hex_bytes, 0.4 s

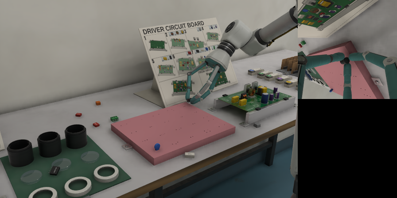R 147 422 1006, -57 72 -39, 78 35 -51, 11, tips 0 -13 199, 8 5 199, -11 7 199. Base. Camera 457, 0 38 92, 100 0 0

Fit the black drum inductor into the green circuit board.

71078A6877DB84980DFFF80081F7F87E47ED7F58277DA7F2800800800
